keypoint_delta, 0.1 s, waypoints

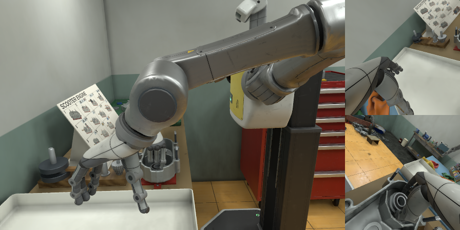R -64 413 748, 0 100 1, 34 1 -94, 34, tips 13 16 134, 16 84 135, 7 48 68, -11 47 60. L -115 274 382, 0 100 0, 94 0 -34, 104, tips 9 10 133, 25 -112 135, 6 -113 135, -11 -113 131. Base. Camera 1243, -1 30 96, 100 4 0

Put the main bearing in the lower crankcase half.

R497484503498501507503500490t499493500i500504500m500500500r500500500 L500500501 B500499500
